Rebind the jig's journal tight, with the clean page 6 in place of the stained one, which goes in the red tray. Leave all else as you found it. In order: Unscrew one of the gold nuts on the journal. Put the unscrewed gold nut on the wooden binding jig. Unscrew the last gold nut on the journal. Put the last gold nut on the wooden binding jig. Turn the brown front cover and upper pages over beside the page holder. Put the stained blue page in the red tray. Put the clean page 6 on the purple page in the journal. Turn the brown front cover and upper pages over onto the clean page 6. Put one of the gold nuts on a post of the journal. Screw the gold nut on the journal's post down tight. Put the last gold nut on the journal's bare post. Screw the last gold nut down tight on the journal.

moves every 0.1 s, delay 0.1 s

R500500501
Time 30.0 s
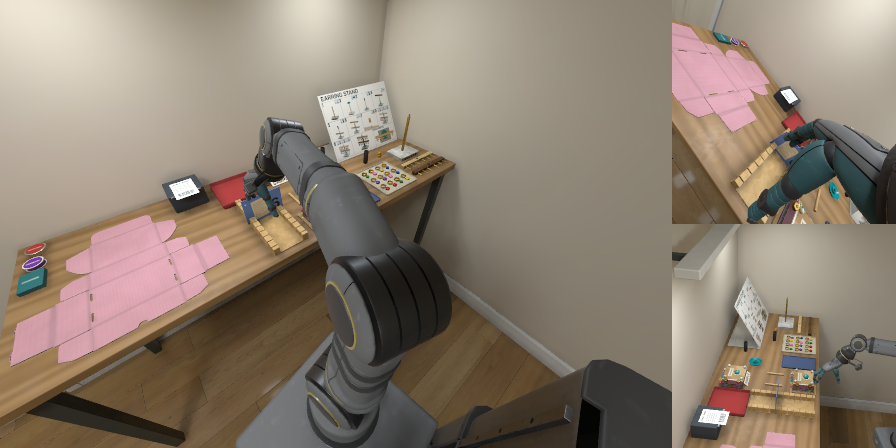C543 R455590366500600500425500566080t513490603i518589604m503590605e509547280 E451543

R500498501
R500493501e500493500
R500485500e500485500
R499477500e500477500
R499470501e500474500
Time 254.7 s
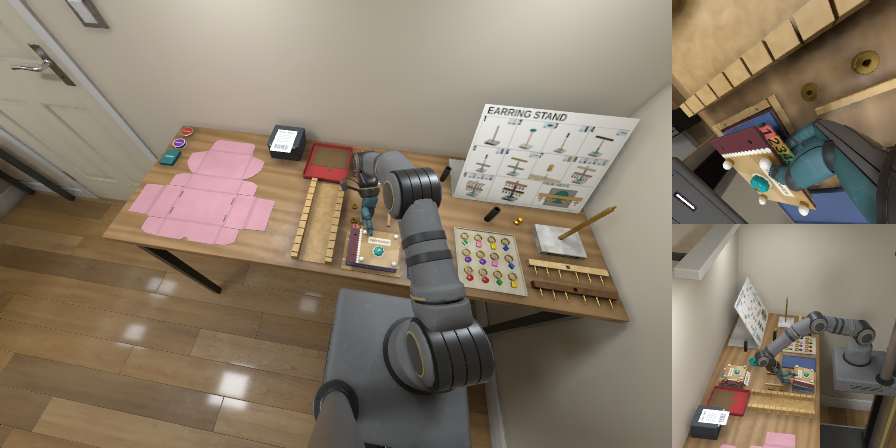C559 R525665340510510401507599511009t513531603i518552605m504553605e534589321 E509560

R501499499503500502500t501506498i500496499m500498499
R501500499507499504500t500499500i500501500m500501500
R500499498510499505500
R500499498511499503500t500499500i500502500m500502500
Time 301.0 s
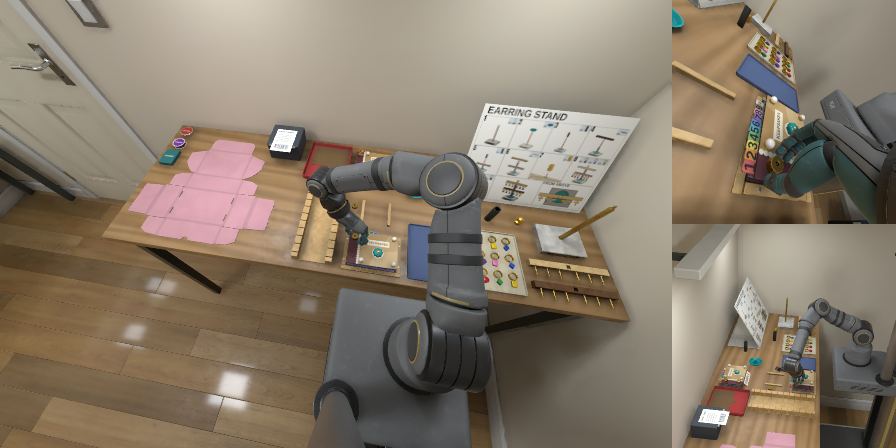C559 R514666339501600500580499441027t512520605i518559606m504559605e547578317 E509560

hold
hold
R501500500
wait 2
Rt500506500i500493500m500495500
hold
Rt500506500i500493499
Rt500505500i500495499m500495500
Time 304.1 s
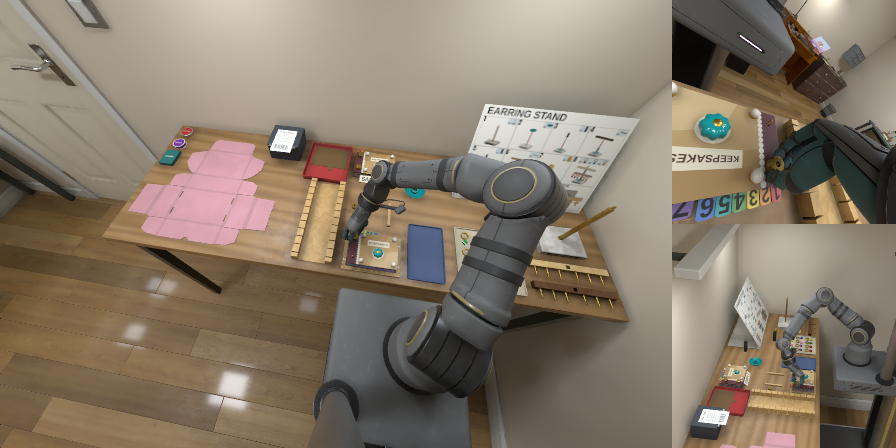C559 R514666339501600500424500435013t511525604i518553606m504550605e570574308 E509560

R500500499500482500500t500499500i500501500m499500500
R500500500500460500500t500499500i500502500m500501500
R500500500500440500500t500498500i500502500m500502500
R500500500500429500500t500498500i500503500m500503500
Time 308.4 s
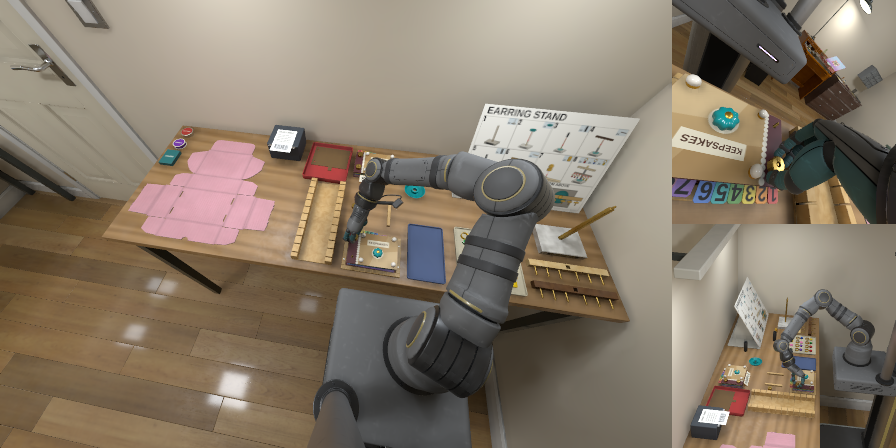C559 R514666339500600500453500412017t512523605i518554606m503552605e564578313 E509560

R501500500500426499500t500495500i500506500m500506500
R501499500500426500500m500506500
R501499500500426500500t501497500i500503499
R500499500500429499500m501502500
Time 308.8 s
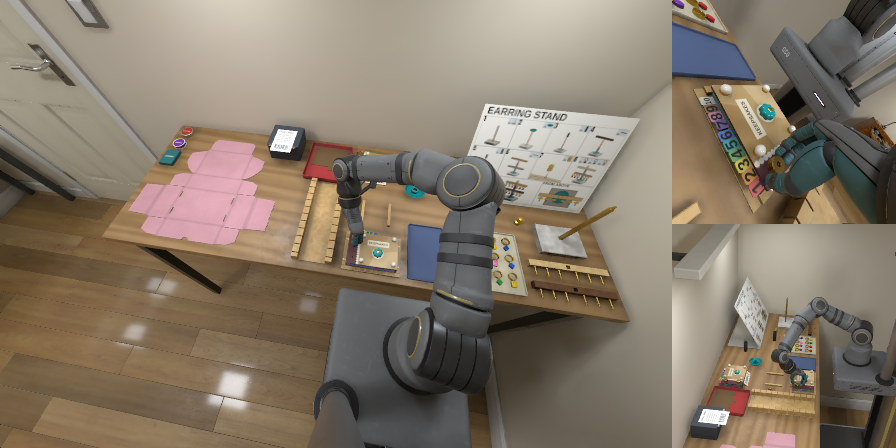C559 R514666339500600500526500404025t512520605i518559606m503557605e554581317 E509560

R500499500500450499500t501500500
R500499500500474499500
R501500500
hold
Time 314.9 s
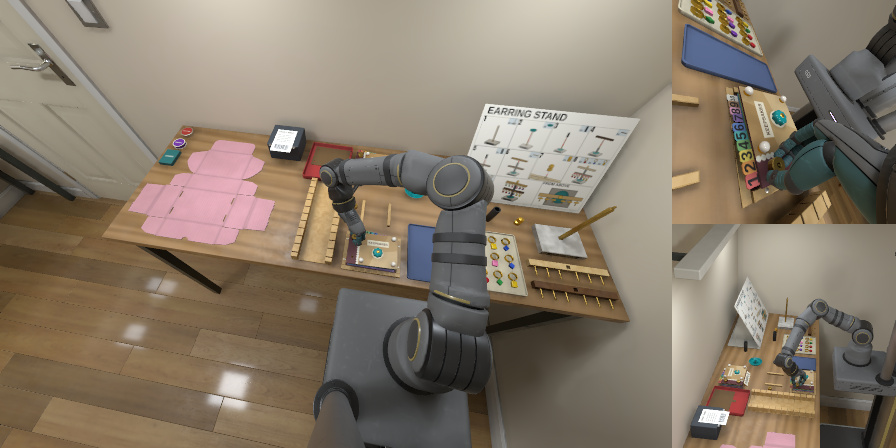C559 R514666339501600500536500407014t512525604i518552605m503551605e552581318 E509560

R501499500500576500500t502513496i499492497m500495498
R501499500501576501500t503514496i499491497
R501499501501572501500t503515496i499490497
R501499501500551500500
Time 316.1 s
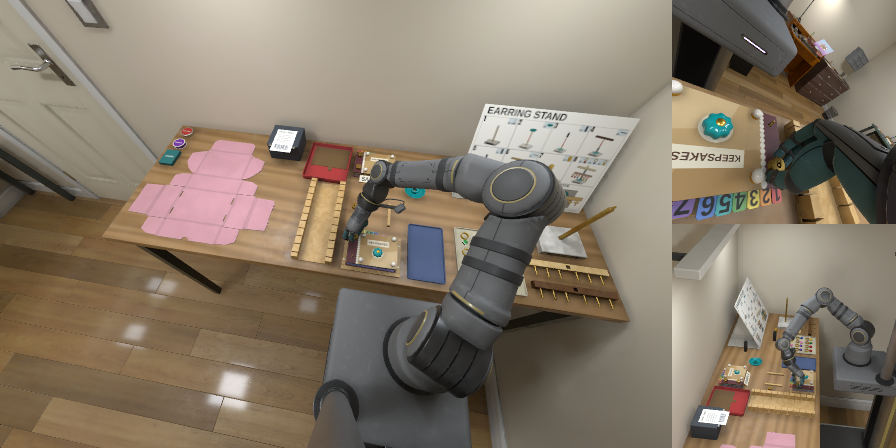C559 R514666339501600500427501431015t512524605i518553606m503551605e570574308 E509560

R500500500499433500500t500498500i500501500m500502500
R500500500499427500500t499498500i500502500m500503500
R500500500499426500500t500495500i500506500m500507500
R501499500500425500500i500506500
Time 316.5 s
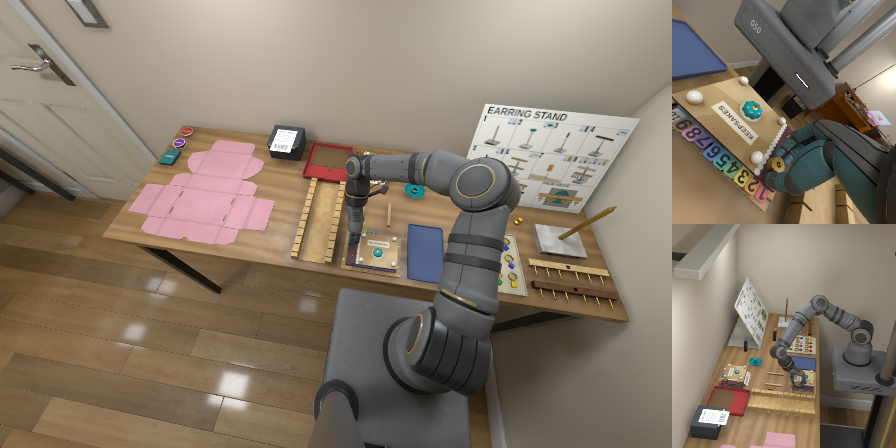C559 R514666339500600500505500400021t512521605i518556606m503555605e557581317 E509560

R501499500500425500500i500506500
R500499500500429500500
R500499500500450499500t501500500i500501500
R500499500500474499500t500501500i500499500
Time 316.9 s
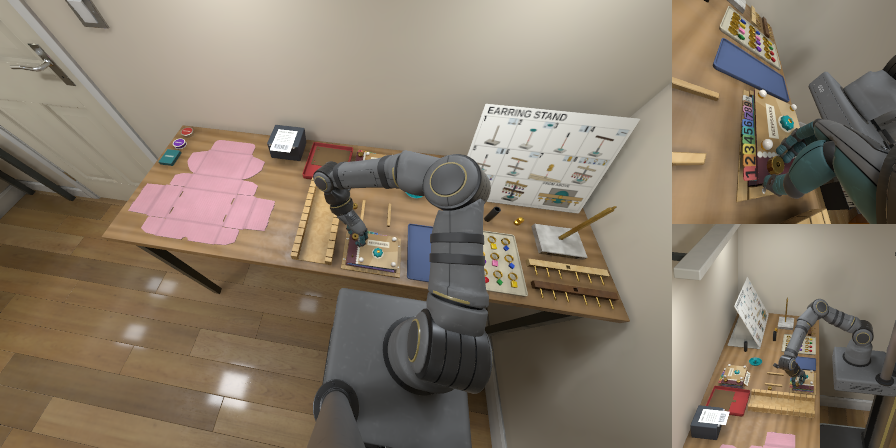C559 R514666339500600499572500430029t512518605i518561606m503559605e550580318 E509560

Ri500498500
Rt500501500
hold
Rt500503500i500496500m500497500
Rt500506500i500494500m500495500
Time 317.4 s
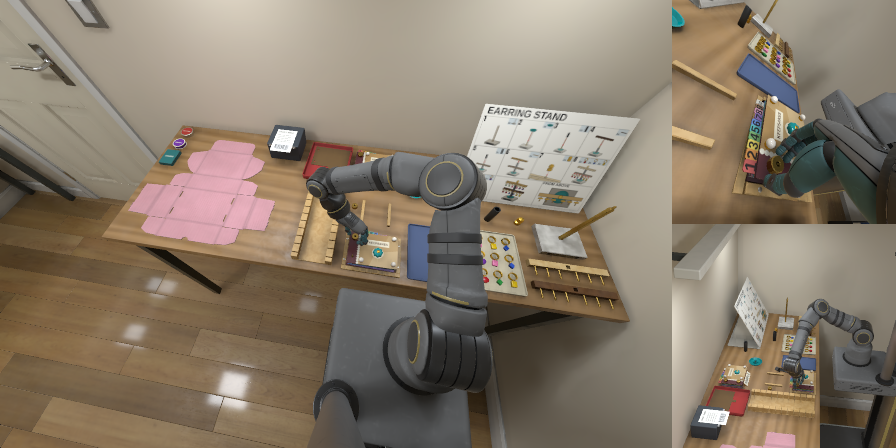C559 R514666339501600500580499440026t513520605i518559606m503559605e548579317 E509560

Ri500494500
Rt500505500i500494500m500495500
Rt500505500i500499500m500495500
Rt500500499m500495500
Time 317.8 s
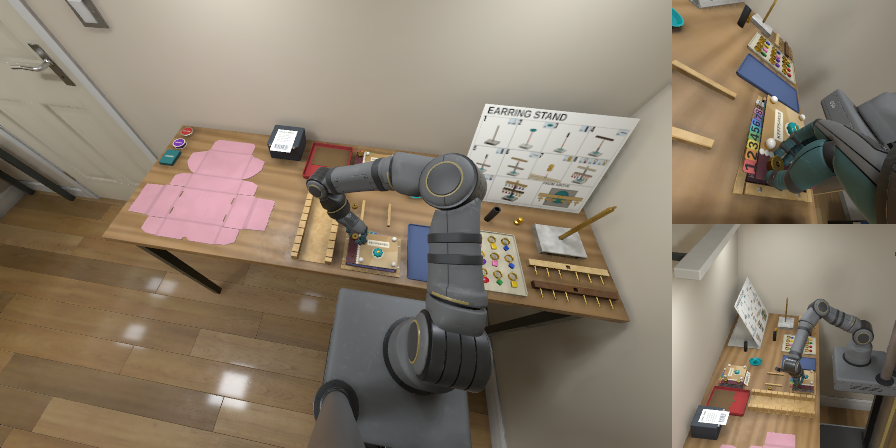C559 R514666339501600500580499440017t513524605i518554606m503553605e548579317 E509560

Rm500495500
Rt500503499i500496499m501500500
Rt501510498i499493498m501499499
Rt501515496i499490497m501497498
R501500500500504500500t501515496i499490497m500496498
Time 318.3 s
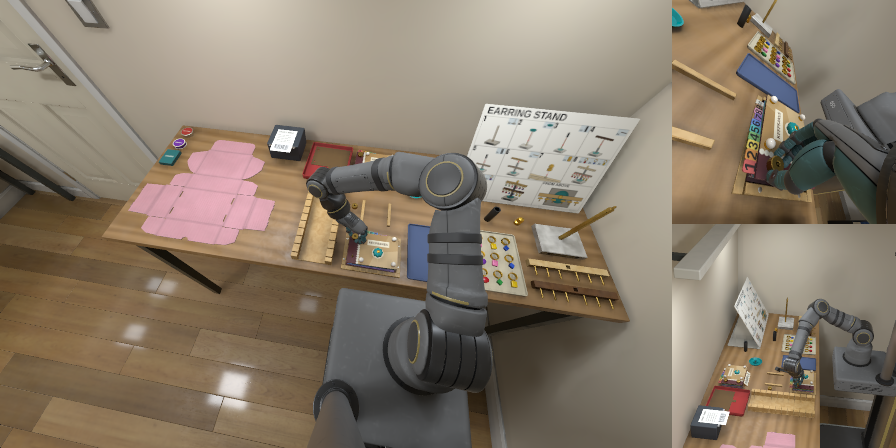C559 R514666339501600500580499440014t512525604i518554606m504551605e548579317 E509560

R501500500501525500500
R501500500501549500500t502514496e517509502
R501500500501567500500i499490497m500496498
R501500500500574501500t503515496
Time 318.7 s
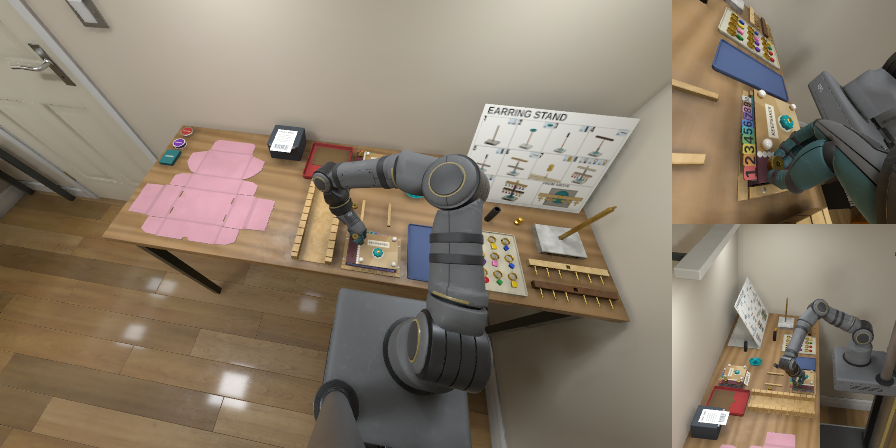C559 R514666339501600501547500412013t511526604i518553606m503550605e552581318 E509560

R501500500500576501500t503516495i499489496
R501500500500576501500
R501500500500576500500
R501499500500572500500
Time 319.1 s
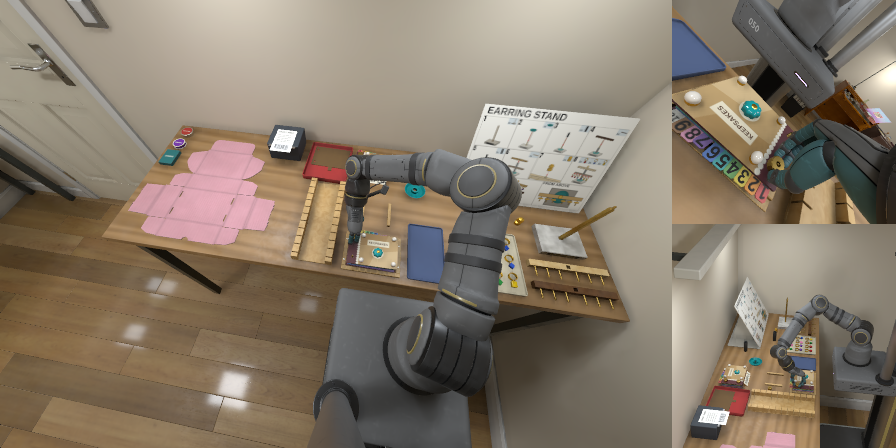C559 R514666339501600500471501404013t511526604i517553605m503550605e561580315 E509560

R501499500500552501500
hold
R501500499500508501500
hold
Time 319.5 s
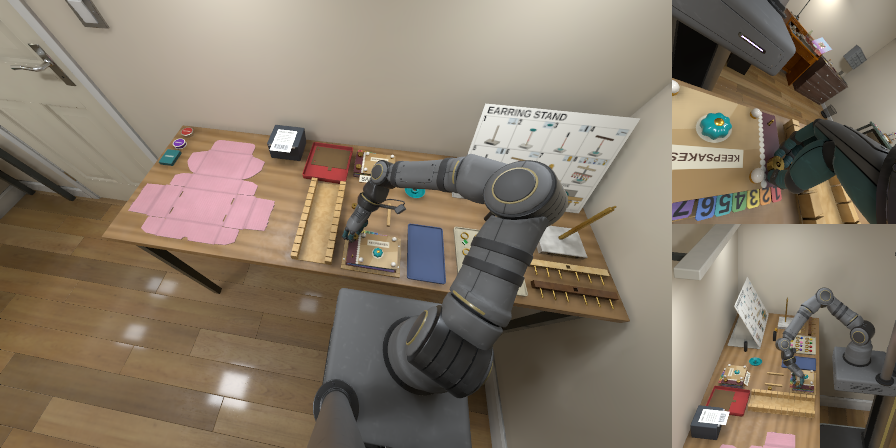C559 R514666339500600500424500435013t511526604i517553605m503550605e571574308 E509560

R500500499500500500500
hold
Rt505516495
R501499500t504513497i500492498m500497499
R501499500500497500500t501504499i500497499m500499499
R501499500500491500500t499500500i500501500m500501500
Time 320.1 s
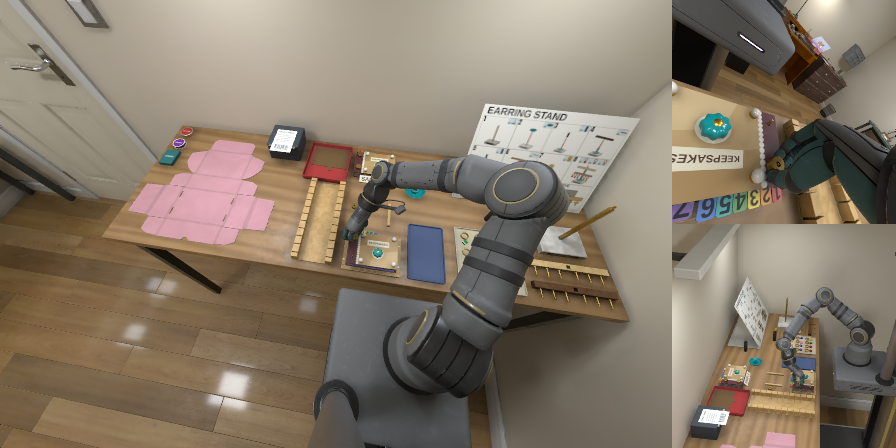C559 R514666339500600500424500435013t512525605i517553605m503550605e571574308 E509560

R500500500500471500500t499499500m500501500
R500500500500449500500t500498500i500501500m500502500
R500500500500433500500t500498500i500502500m500503500
R500500500500427500500t500495500i500506500m500507500
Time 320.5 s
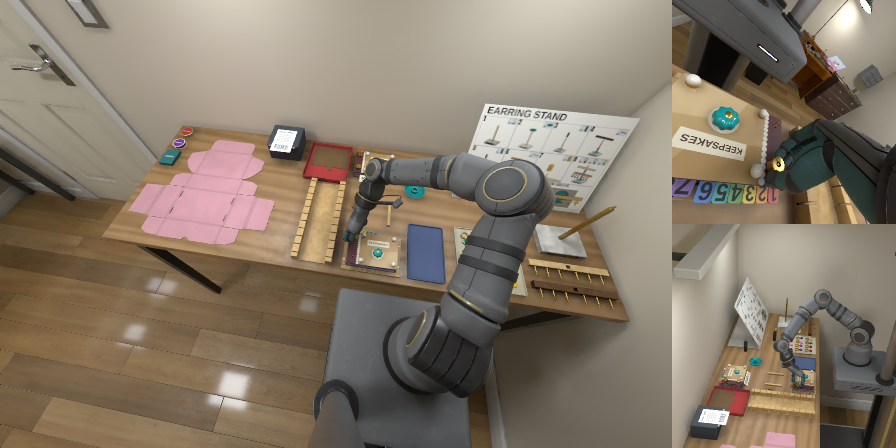C559 R514666339500600500453500412018t511523605i518555606m503552605e564579313 E509560

R501500500500426499500t501495499
R501500500500426499500t501497499i500505499
R501500500500426499500t501499500i500504500
R500499500500430499500
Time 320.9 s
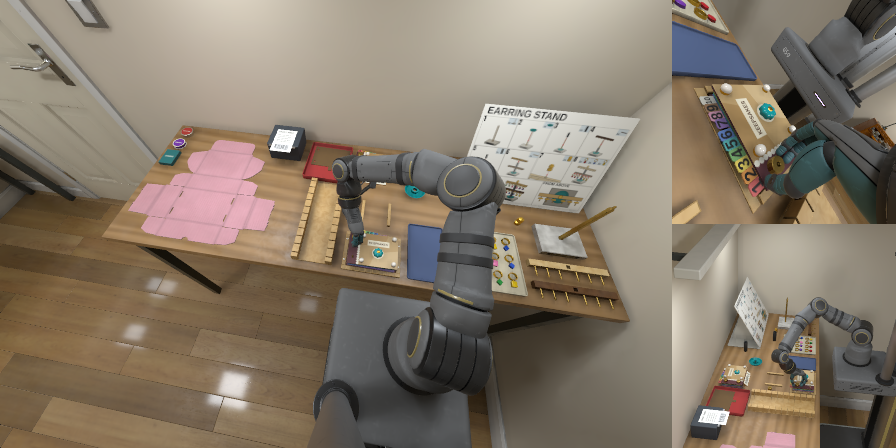C559 R514666339500600500527500404027t512519604i517560605m503558605e555581317 E509560

R500499500500451499500i500501500
R500499500500474500500i500499500
Ri500497500
hold
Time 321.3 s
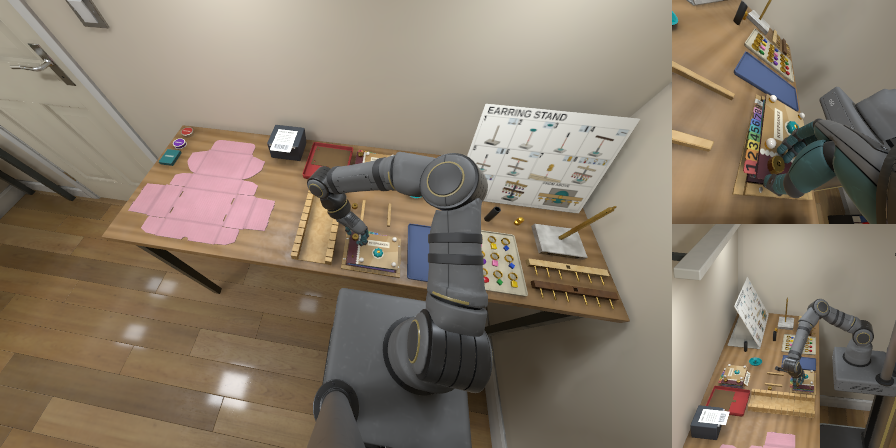C559 R514666339500600500580500440028t512519605i517562605m503559605e548579317 E509560

hold
Rt500503500i500498500m501498500
Rt500506500i500495500m501496500
Rm500496500
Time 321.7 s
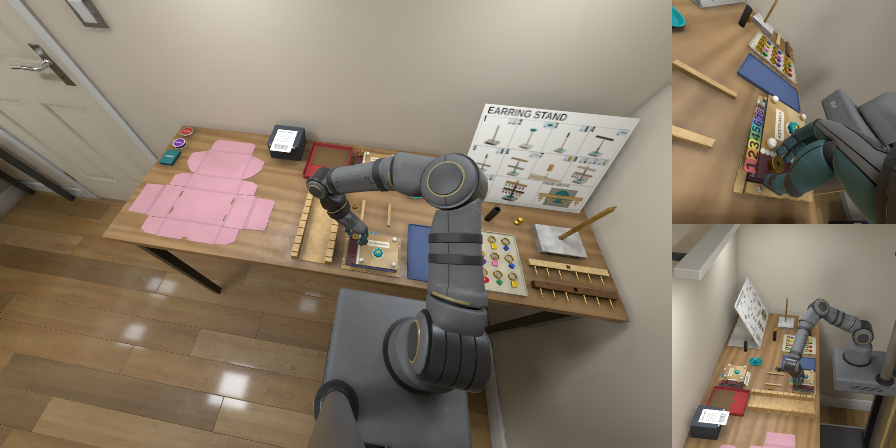C559 R514666339500600500580500441025t512520605i517559605m503558605e548579317 E509560

Rt500505500i500495500m500496500
Rt500505500i500495500m500496500
Rt500505500i501500500m500496500
Rt500500499m500496500
Rt501505499i500495499m500499500
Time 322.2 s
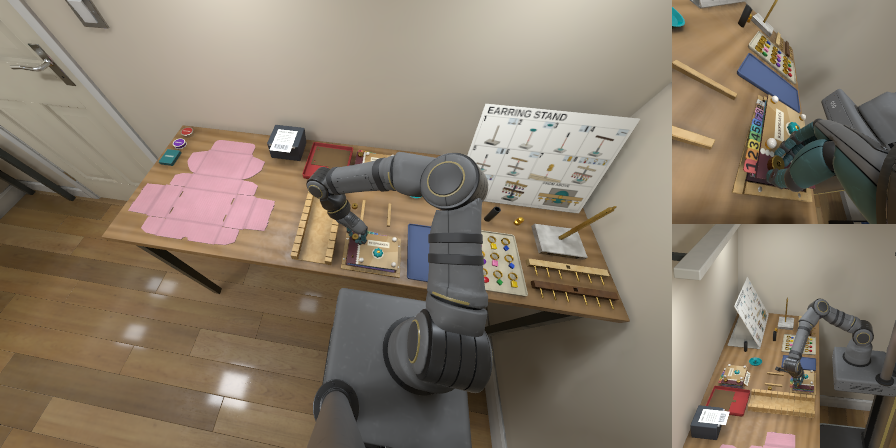C559 R514666339500600500580500441016t512525605i518555606m503553605e548579317 E509560

R501500500t501510497i499491498m500498499
Rt501512496i499490497
R501500500500504500500
R501500500500525500500t501512497m500497499
R501500500500549500500
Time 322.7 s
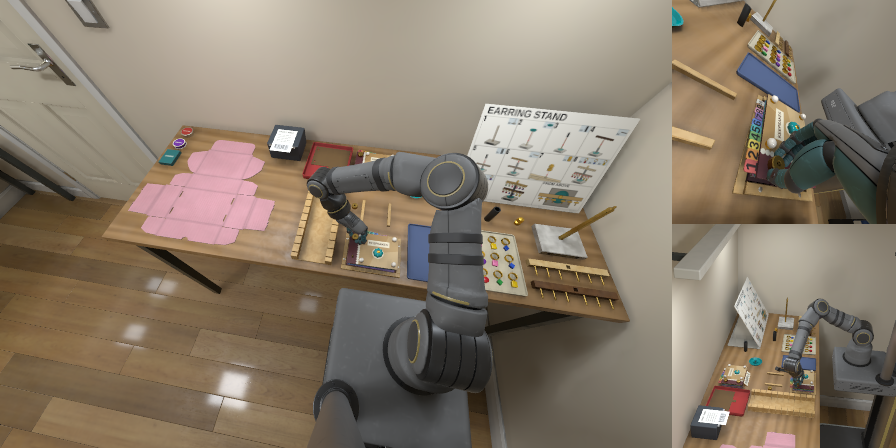C559 R514666339500600500579500439014t512526604i518554605m503552605e548579317 E509560

R501500500500568500500e524509501
R501500500500575500500
R501500500500576500500t503513496i499491498
R500500500500576500500t504515495i499490497m500497498
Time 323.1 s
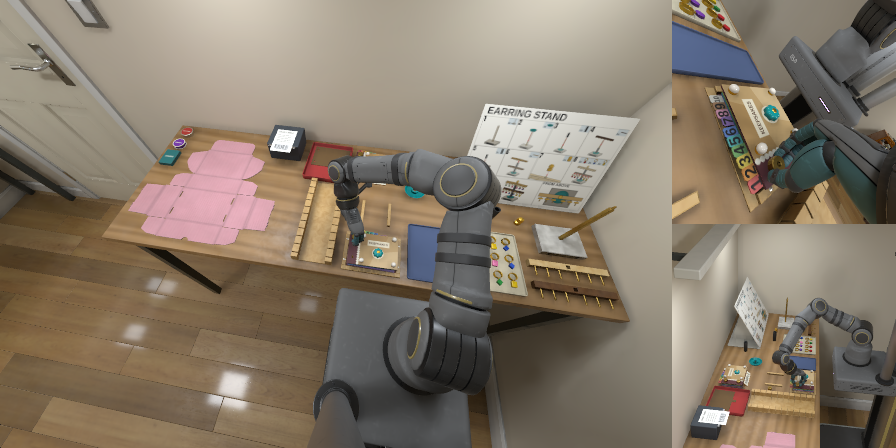C559 R514666339501600500515500401014t511526605i518553605m503552605e554581317 E509560

R500500500500576501500t504516495i499489497m500496498
R500500500500572501500
R501499500500551501500
R501500500500527500500m501497499
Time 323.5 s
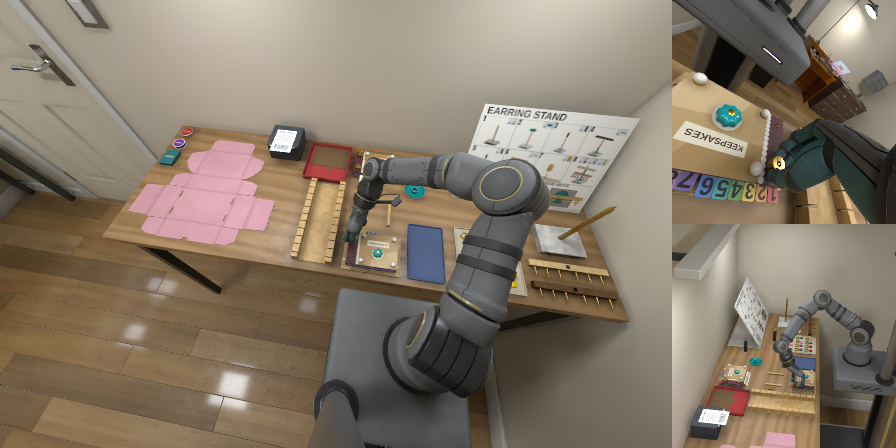C559 R514666339501600500429501430013t512526605i518553606m503551604e569575309 E509560

hold
R500500500
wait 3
R500500500500497500500t502508498i500494498m500498499
R500500500500491500500t499500500i500499500m500499500
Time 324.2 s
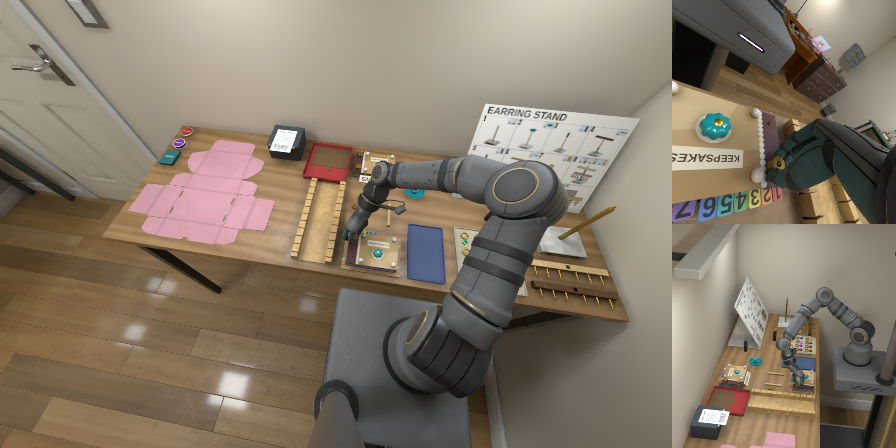C559 R514666339501600500424501435013t511526605i518553606m504552605e571574308 E509560

R500500500500471500500t500499500i500501500m500501500
R501500500500449500500t500499500i500502500m500502500
R501500500499433500500t500498500i500502500m500503500
R501500500499427500500t500498500i500503500m500503500
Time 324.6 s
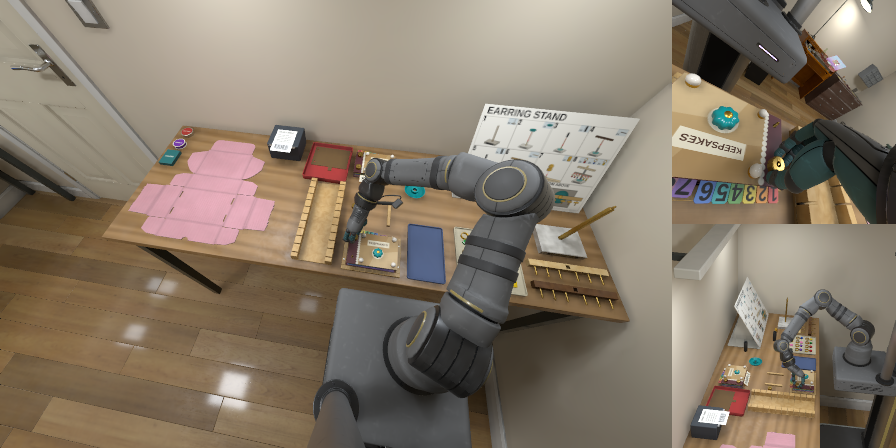C559 R514666339500600500444501417017t512524605i518555606m504553605e567577311 E509560

R500500500499426500500t500494499i500506499m500506500
R500500500500426500500t501494499m500504500
R500500500500426500500m500503500
R500499500500430499500i500500501
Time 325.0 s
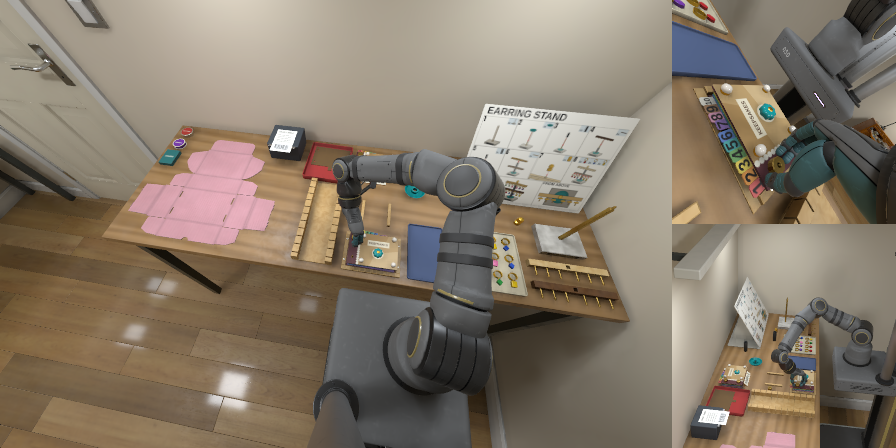C559 R514666339500600500527500404026t512520604i518560605m503558605e555582318 E509560

R500499500500450499500t500499500
Rt500501500i500501500
R501500500500492500500t501508499i500497499m500498500
Rt500502500i500499499m500501500
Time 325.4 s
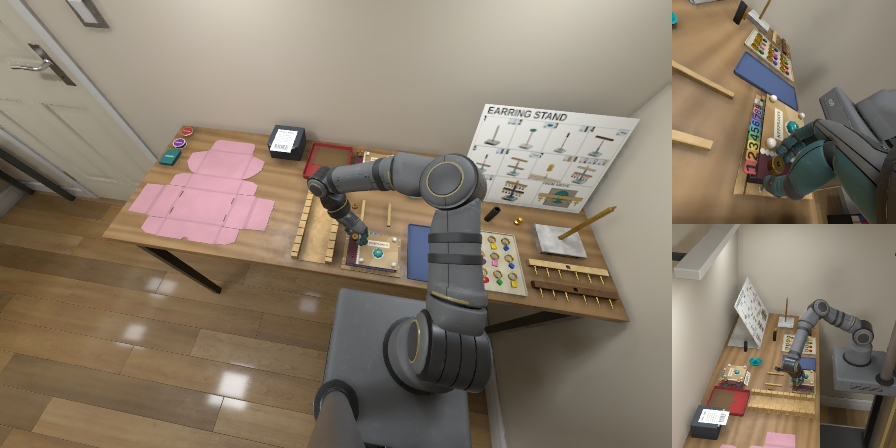C559 R514666339501600500580499439029t513517604i518560606m503559605e548579318 E509560

Ri500499500m500501500
R501499500t499500501i500499500m500498500
Rt500503500i500497500m500496500
Rt500504500i500496500m500496500
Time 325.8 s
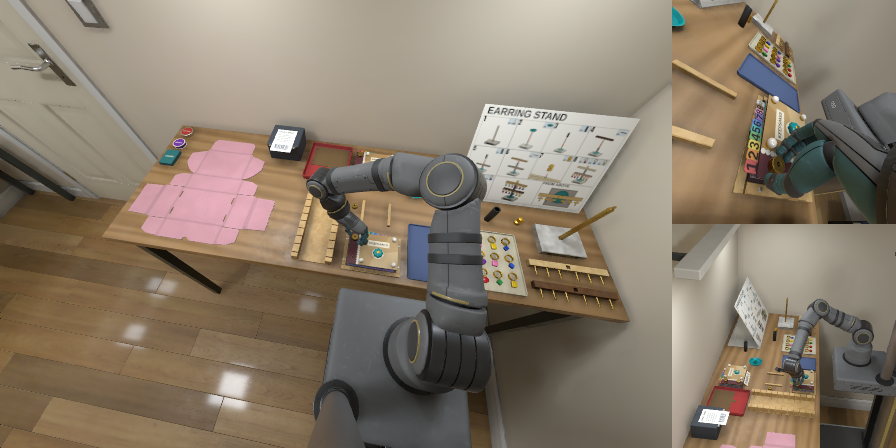C559 R514666339501600500580499441025t513521604i518559605m503558605e548579318 E509560

Rt500504500i500496500m500496500
Rt500503500i500496500m500496500
Rt500501500i500496500m500496500
Rt500498500i500498500m500495500
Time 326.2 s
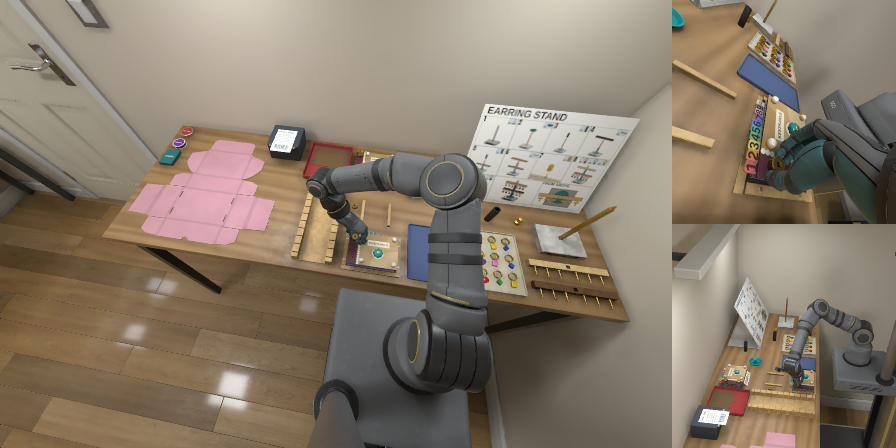C559 R514666339501600500580499440017t513523604i518554605m503552606e548579317 E509560

Rt500501500i499500500m500500499
Rt501509498i500496499m500499499
Rt501516495i499491497m500496498
R500500500500502500500t501514496i500491497
R501500500500512500500m500495498
R501499500500524500500i500491497
R501499500500533500500e511507502
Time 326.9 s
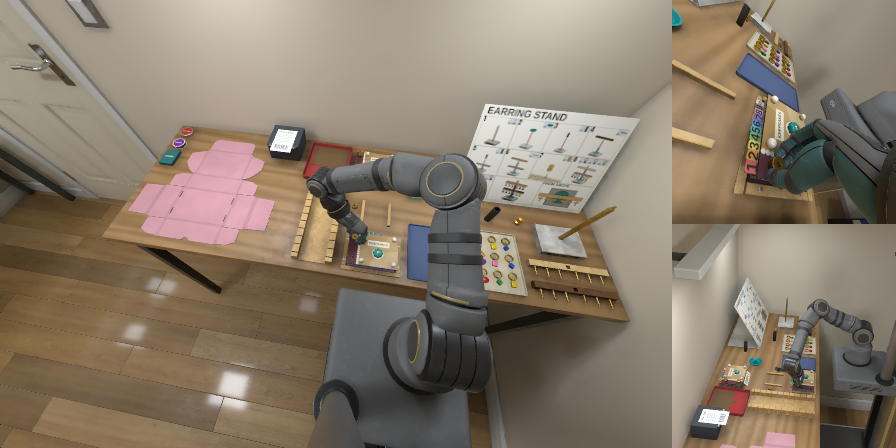C559 R514666339501600500578499438014t513526604i518553605m503552605e548580318 E509560

R501499500500536500500
R501500500500537500500
R501500500501537500500
R501499500500537500500t503514496i499491497m501495498
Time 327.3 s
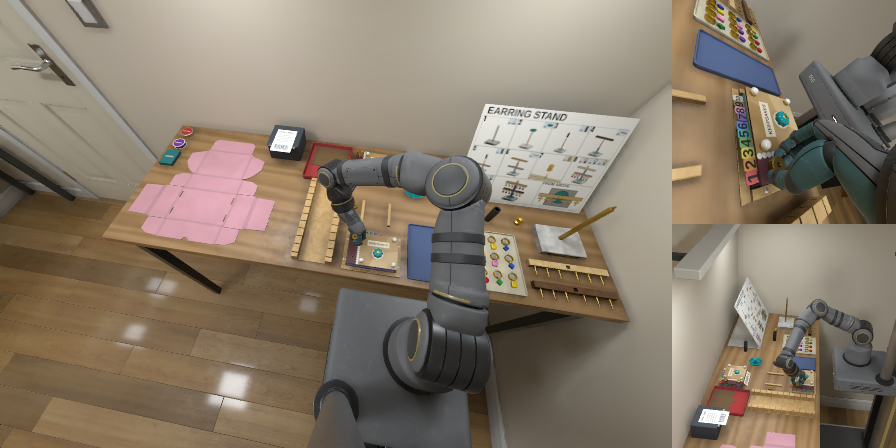C559 R514666339501600500543499410013t512526604i518552605m503552605e553582318 E509560

R501499500500537500500
R500499500500536501500t503515495
R500499500500536500500i499490497
R500499500500536500500m500494498
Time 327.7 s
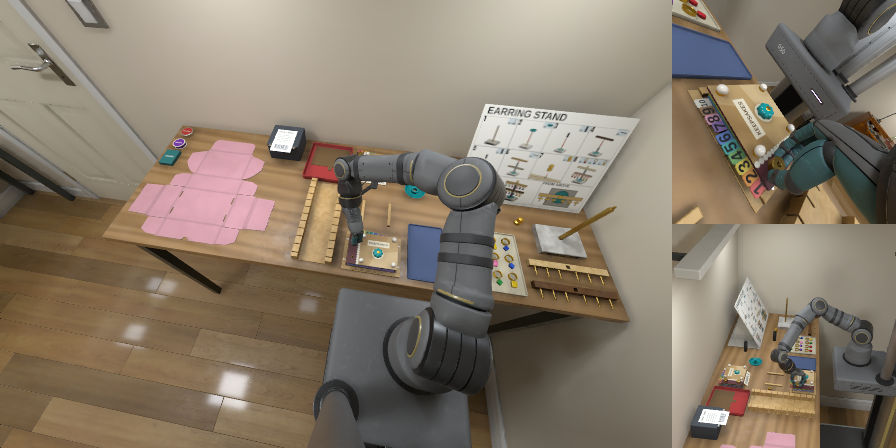C559 R514666339501600500506500400013t512526604i518552605m504552605e557581317 E509560

R501499500500537500500t504516495
R501499500501537501500i499489496
R501500500501537501500
R501499500500536500500t504518494i499488496
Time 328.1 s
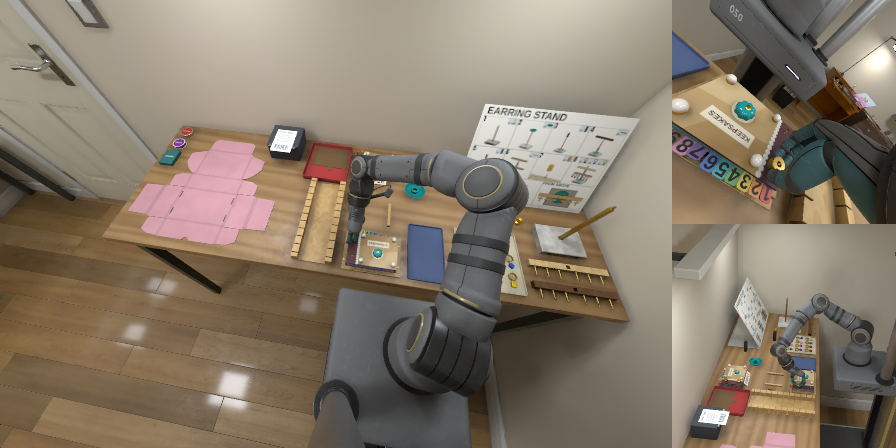C559 R514666339500600500458500409013t512526604i519552605m503551605e566578312 E509560

R501499500500534500500
R501499500500524500500
R501500500500513500500m500494497
hold
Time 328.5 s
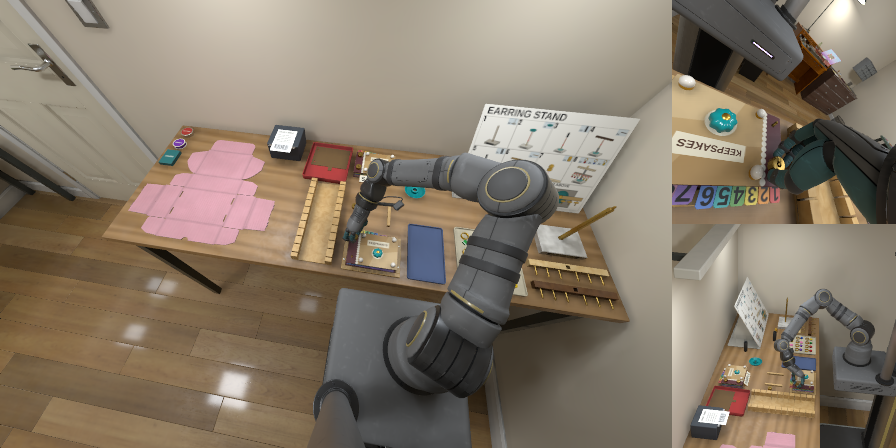C559 R514666339501600500429500430013t512526604i519552605m503551605e570575309 E509560

hold
hold
R500499499500497500500t503510497i499494498m501497499
R500499499500491500500t500499500i500499500m501500500
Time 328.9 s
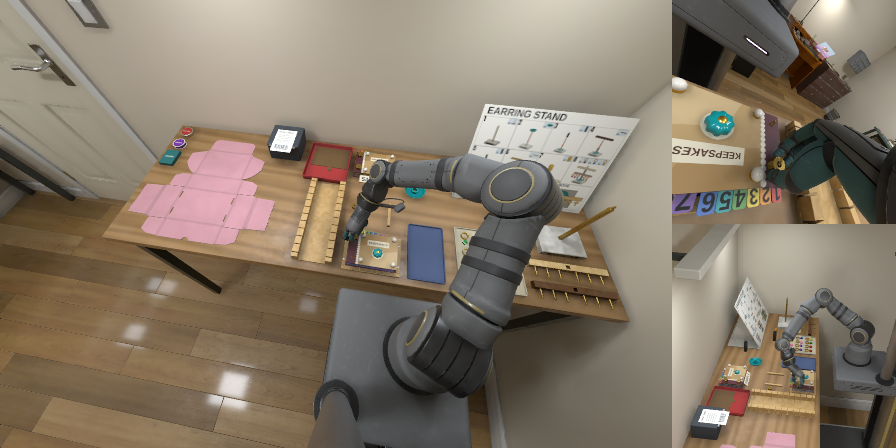C559 R514666339501600500428500431013t512526604i519552605m503551604e570575309 E509560

R500499499500472501500i500501500m500501500
R500500500500451501500t500499500i500502500m500502500
R501500500500435500500t500499500i500503500m499502500
R500500500500429500500t500498500i500503500m500503500
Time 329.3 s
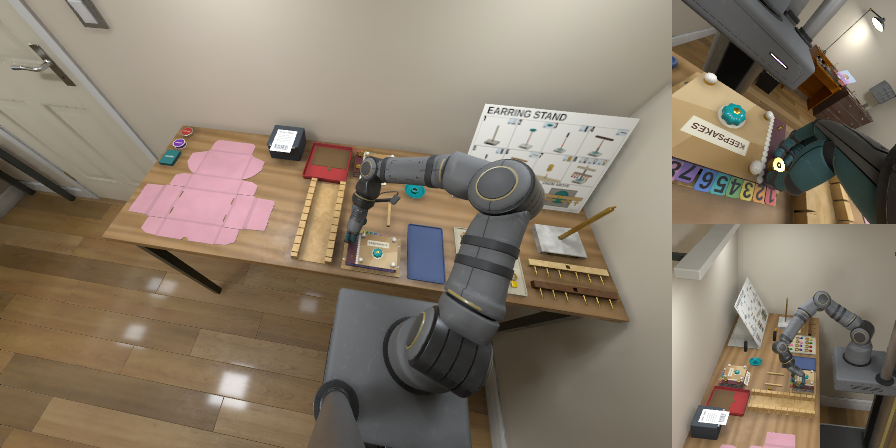C559 R514666339500600500466500406018t512523604i519554605m503553605e564579314 E509560

R500499500500428499500t500496500i500504500m500505500
R500499500500428500500t500496500i499504500m500505500
R500499500500428499500t501497500
R501499500500432499500t501499500e478495501
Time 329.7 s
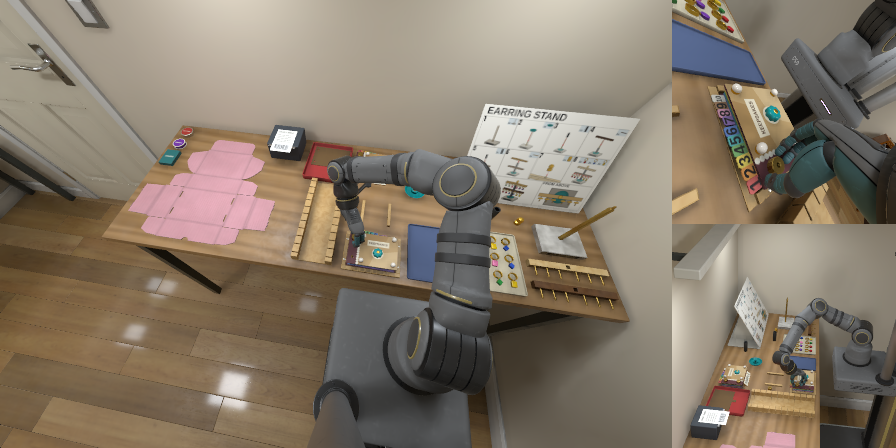C559 R514666339500600500539500408025t512520604i519558605m503558605e554581317 E509560

R500499500500452499500m501501500
R501499500500475500500
R501500500500492500500
hold
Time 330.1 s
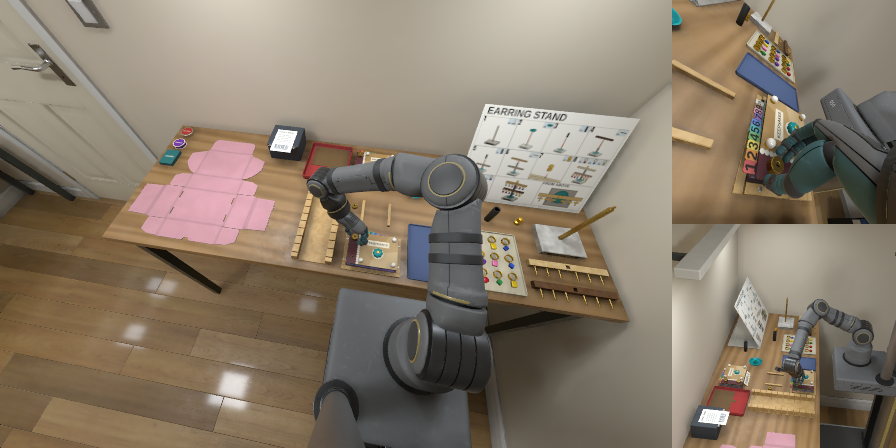C559 R514666339500600500580500440027t513519604i518559605m504559605e549580318 E509560

R501500500
Rt500503500i500498500m500498500
Rt500505500i500495500m500496500
Rt500505500
Rt500504500i500495500m500496500
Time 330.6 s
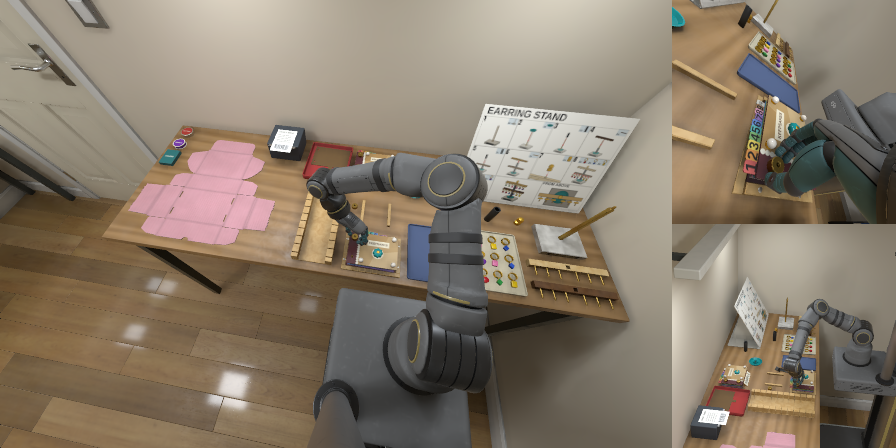C559 R514666339501600500580499441021t513522604i518556605m504557605e549580318 E509560

Rt500499500i500495500m500496500
Ri500495500m500496500
Ri499500500m500496501
Rm500496501
Rm500495500
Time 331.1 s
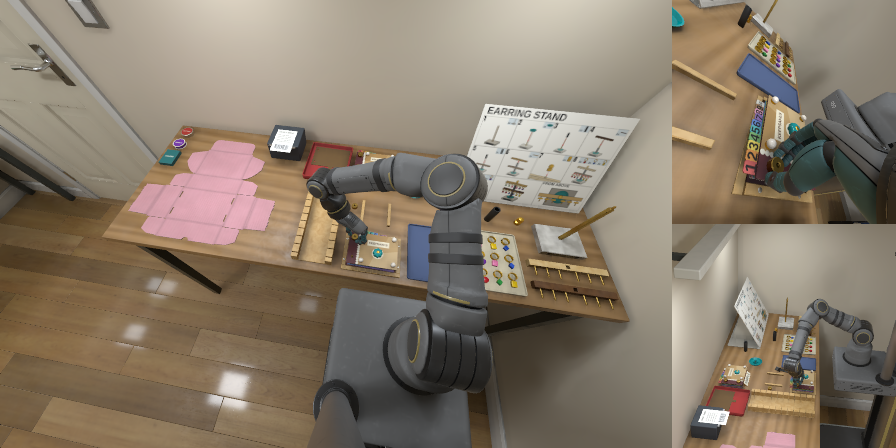C559 R514666339501600500580499441018t513522605i518553606m504551606e549580318 E509560

Rt500505499i500495499m500499499
Rt501512497i500490497m500497497
Rt502518495i500487496m500495497
R500499500500502500500t501514496i500490497
R500499500500509500500
R501499500500517500500
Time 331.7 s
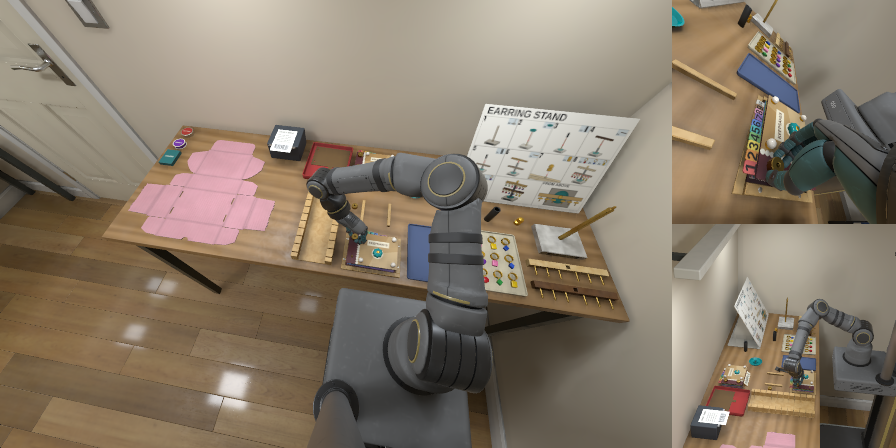C559 R514666339501600500580499440014t513524604i518552605m504550605e549580318 E509560

R501499501500523500500
R501499500500525500500
R501499500500526500500
R500500500500526500500
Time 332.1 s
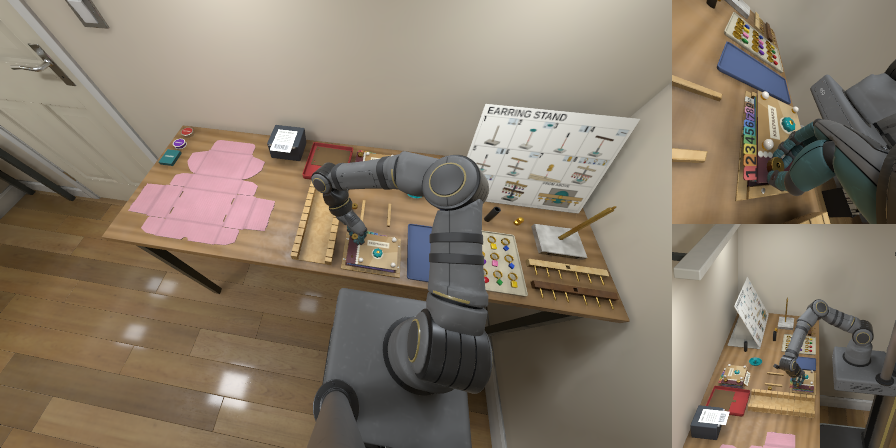C559 R514666339501600500565499424013t511524604i519551605m504550605e550581318 E509560

R500500500500526500500t505513496
R501499500500526500500
R501499500501526501500t506514496i498490496
R501499500501526501500t506516495i498488495
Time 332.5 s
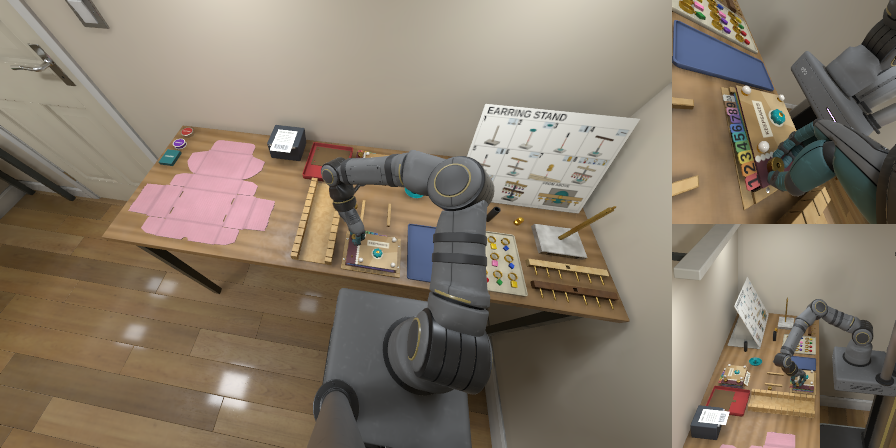C559 R514666339501600499538499408013t511524604i519551605m504550605e553582318 E509560

R501499500500526500500t506518494i498487495m500494497
R500499500500526500500t506519494
R500499500500526500500
R500499500500526500500
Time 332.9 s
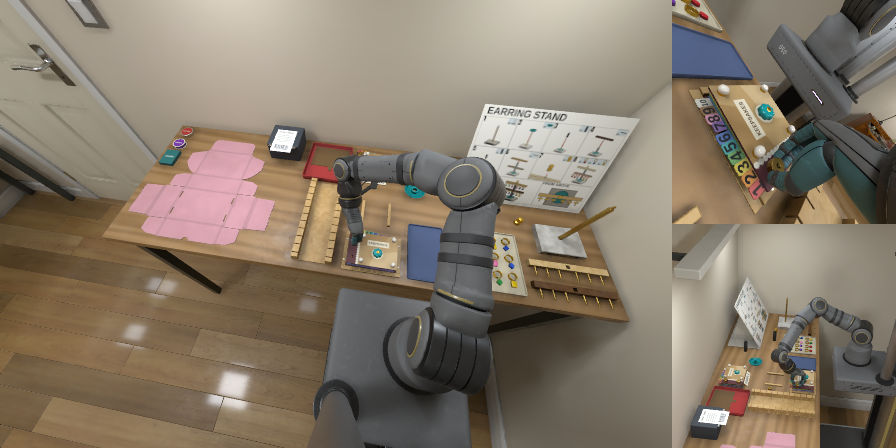C559 R514666339501600500505500400013t511524604i517551605m503550605e558581316 E509560

R501499500500525500500
R501499500500525500500
R501499500500526501500
R500499500500525501500
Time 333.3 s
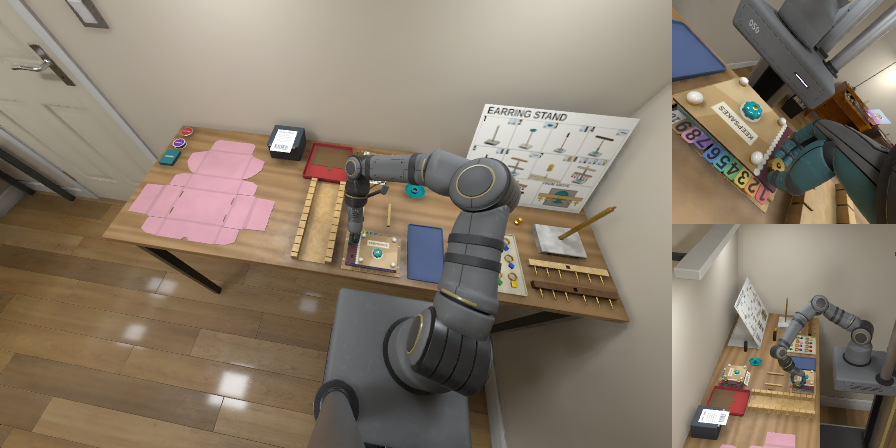C559 R514666339501600500479500402013t511524604i517551605m503550605e561580315 E509560

R500499500500521500500
R500499500500515500500t508520493i499486495m501495498
R500499500500511500500
R501499500500509500500
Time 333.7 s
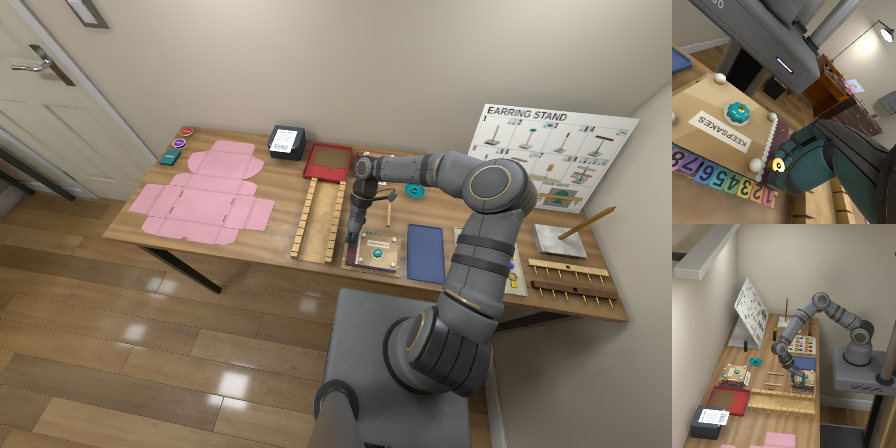C559 R514666339501600500454500411013t511524604i517551605m503550605e565578313 E509560

R501499500500509500500
R501500500500498500500
hold
hold
